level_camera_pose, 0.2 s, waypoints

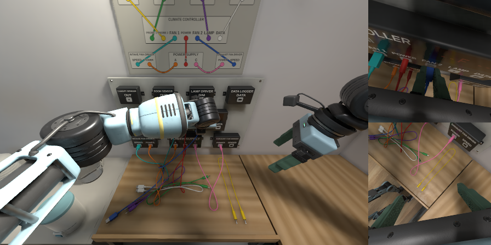R 272 273 248, -29 93 22, 60 -1 80, 110. L 59 334 456, -2 75 66, 100 0 3, 15. Base. Head 0 34. Camera 579, 0 55 83, 100 0 0
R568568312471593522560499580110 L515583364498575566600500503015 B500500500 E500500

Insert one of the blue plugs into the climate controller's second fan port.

R568568312471593522560500580110 L515584367498574567600499503000
